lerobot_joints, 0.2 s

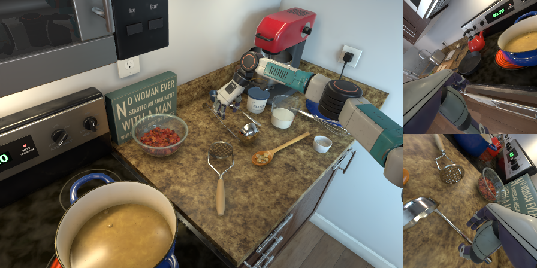R joints 76 84 -72 44 109 -75 -77, 387 -742 74, -9 -24 -97, 84 50 -21, 42, tips 15 19 122, 21 76 123, 4 77 123, -12 77 120, -27 79 107. L joints 92 48 -64 120 67 -98 64, 499 147 235, 0 0 -100, -100 0 0, 93, tips 15 10 122, 21 -103 119, 4 -105 123, -13 -106 119, -28 -102 98. Torso joints 422. Camera 529 175 713, -4 -77 -63, -100 0 6
{"right_j1.pos": 76.1, "right_j2.pos": 83.9, "right_j3.pos": -71.5, "right_j4.pos": 44.4, "right_j5.pos": 109.4, "right_j6.pos": -74.7, "right_j7.pos": -77.5, "right_grip.pos": 45, "right_thumb_x.pos": 14.8, "right_thumb_y.pos": 19.0, "right_thumb_z.pos": 122.3, "right_index_x.pos": 21.1, "right_index_y.pos": 76.1, "right_index_z.pos": 122.9, "right_middle_x.pos": 4.1, "right_middle_y.pos": 76.6, "right_middle_z.pos": 123.2, "right_ring_x.pos": -12.4, "right_ring_y.pos": 76.6, "right_ring_z.pos": 119.8, "right_little_x.pos": -27.2, "right_little_y.pos": 78.7, "right_little_z.pos": 107.0, "left_j1.pos": 91.6, "left_j2.pos": 48.2, "left_j3.pos": -63.9, "left_j4.pos": 120.0, "left_j5.pos": 66.6, "left_j6.pos": -98.4, "left_j7.pos": 64.4, "left_grip.pos": 100, "left_thumb_x.pos": 15.0, "left_thumb_y.pos": 9.7, "left_thumb_z.pos": 122.0, "left_index_x.pos": 21.3, "left_index_y.pos": -103.4, "left_index_z.pos": 119.1, "left_middle_x.pos": 4.0, "left_middle_y.pos": -104.9, "left_middle_z.pos": 122.9, "left_ring_x.pos": -12.6, "left_ring_y.pos": -105.6, "left_ring_z.pos": 119.4, "left_little_x.pos": -28.4, "left_little_y.pos": -101.5, "left_little_z.pos": 98.4, "t1.pos": 421.9}

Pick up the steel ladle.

{"right_j1.pos": 74.3, "right_j2.pos": 80.1, "right_j3.pos": -71.5, "right_j4.pos": 36.9, "right_j5.pos": 111.0, "right_j6.pos": -73.7, "right_j7.pos": -82.3, "right_grip.pos": 45, "right_thumb_x.pos": 14.3, "right_thumb_y.pos": 18.2, "right_thumb_z.pos": 122.0, "right_index_x.pos": 21.1, "right_index_y.pos": 75.6, "right_index_z.pos": 122.6, "right_middle_x.pos": 4.1, "right_middle_y.pos": 76.5, "right_middle_z.pos": 123.2, "right_ring_x.pos": -12.4, "right_ring_y.pos": 76.5, "right_ring_z.pos": 119.8, "right_little_x.pos": -27.1, "right_little_y.pos": 78.7, "right_little_z.pos": 107.0, "left_j1.pos": 91.6, "left_j2.pos": 48.2, "left_j3.pos": -63.9, "left_j4.pos": 120.0, "left_j5.pos": 66.7, "left_j6.pos": -98.4, "left_j7.pos": 64.3, "left_grip.pos": 100, "left_thumb_x.pos": 15.0, "left_thumb_y.pos": 9.7, "left_thumb_z.pos": 122.0, "left_index_x.pos": 21.3, "left_index_y.pos": -103.4, "left_index_z.pos": 119.1, "left_middle_x.pos": 4.0, "left_middle_y.pos": -104.9, "left_middle_z.pos": 122.9, "left_ring_x.pos": -12.6, "left_ring_y.pos": -105.6, "left_ring_z.pos": 119.4, "left_little_x.pos": -28.4, "left_little_y.pos": -101.5, "left_little_z.pos": 98.4, "t1.pos": 421.9}
